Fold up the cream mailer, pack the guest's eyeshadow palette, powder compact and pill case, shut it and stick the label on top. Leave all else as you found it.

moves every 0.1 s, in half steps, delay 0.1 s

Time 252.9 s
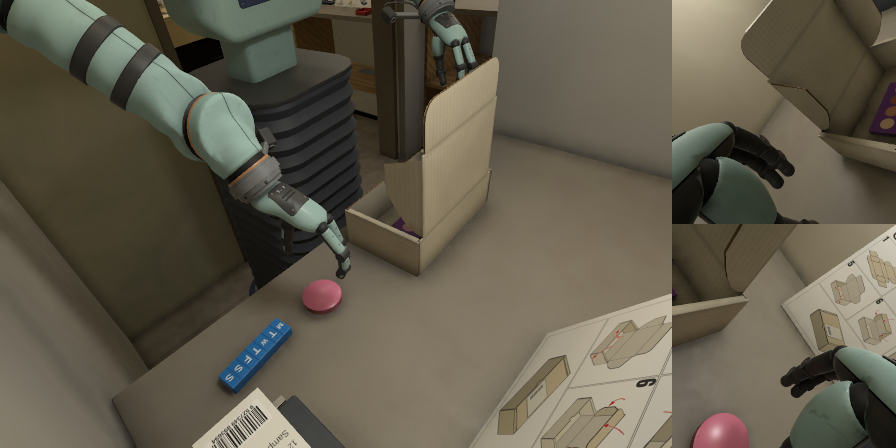C539 R482594343499600500586501449076t513495604i518583606m503583605e411496362 L546570429507598484461517590039t513487605i518434605m503435605e574527521

R499544504
R499514504
hold
hold
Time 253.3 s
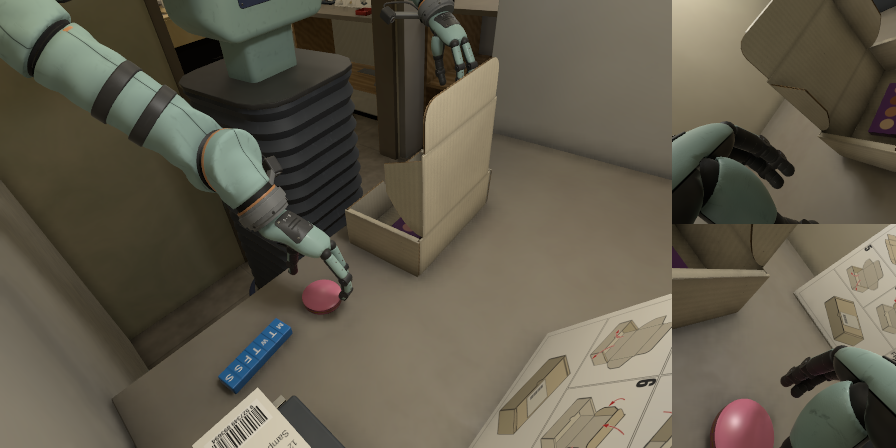C539 R481600343500600500586501449076t513495604i518583606m503583605e411502361 L546570429507598484461517590039t513487605i518434605m503435605e573527521

hold
R501496502
R501496502
R503494503
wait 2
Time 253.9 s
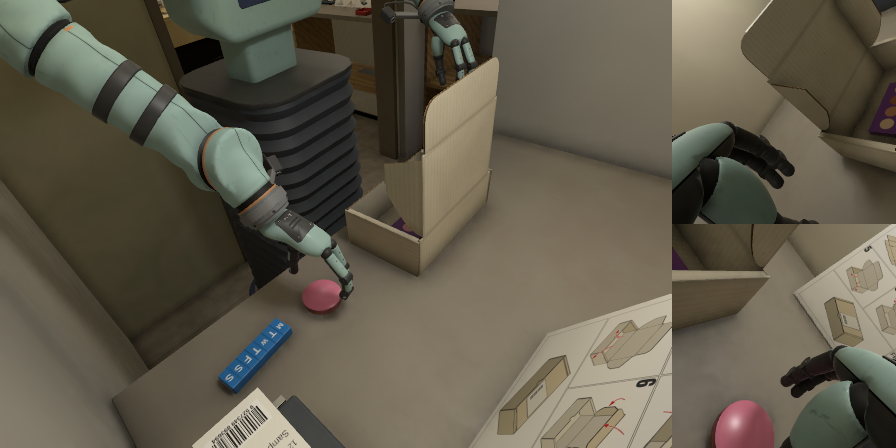C539 R482599343500600500586500449076t513495604i518583606m503583605e412502361 L546570429507598484461517590039t513487605i518434605m503435605e573527521

hold
R497520503
R492540502
R494538502
